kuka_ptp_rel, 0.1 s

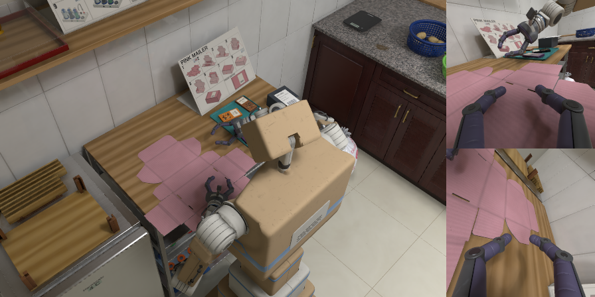R joints 38 43 -40 84 -41 7 83, 530 -183 77, 51 76 -41, 70 -8 71, 30, tips 0 -24 147, 0 23 147. L joints 11 22 -67 102 12 -11 103, 361 -52 32, 61 -77 -17, -79 -60 -11, 50, tips 0 33 146, 0 -33 147. Torso joints 521. Base. Camera -455 704 1484, 48 -46 -75, -69 -73 0

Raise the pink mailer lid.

R: PTP_REL {A1 3.00, A2 -1.58, A3 -3.05, A4 -6.20, A5 0.42, A6 5.26, A7 -8.69}
R: GRIP(30.6)
L: PTP_REL {A1 -0.42, A2 -0.54, A3 -0.18, A4 -2.00, A5 0.87, A6 2.48, A7 -1.09}
L: GRIP(50.3)
